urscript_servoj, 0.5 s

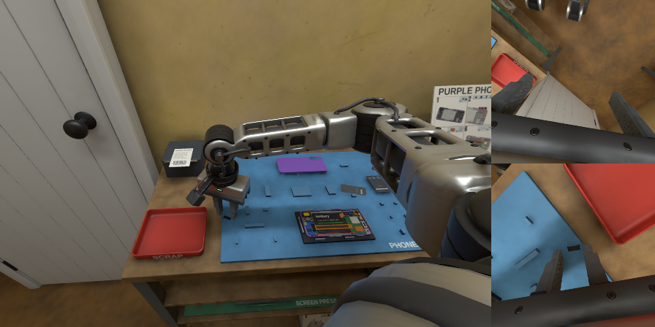R joints 73 50 -87 108 -104 84 -65, 412 -201 39, 0 0 -100, 83 56 0, 29. L joints 115 46 -80 124 -59 102 -97, 300 150 305, 0 0 -100, 0 100 0, 110. Torso joints 413. Base. Head -35 39. Camera 110 -49 476, 63 -44 -64, -57 -82 0
servoj([1.2670, 0.8645, -1.5214, 1.8854, -1.8142, 1.4630, -1.1383]) # right
rq_move(188) # right
servoj([2.0068, 0.8116, -1.3975, 2.1661, -1.0360, 1.7884, -1.6998]) # left
rq_move(0) # left
set_torso([0.413])
set_base([0.000, 0.000, 0.0000])
set_head([-0.6109, 0.6893])

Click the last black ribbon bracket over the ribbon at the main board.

servoj([1.2364, 0.8557, -1.5345, 1.8599, -1.8434, 1.4301, -1.1259]) # right
set_head([-0.6089, 0.6892])
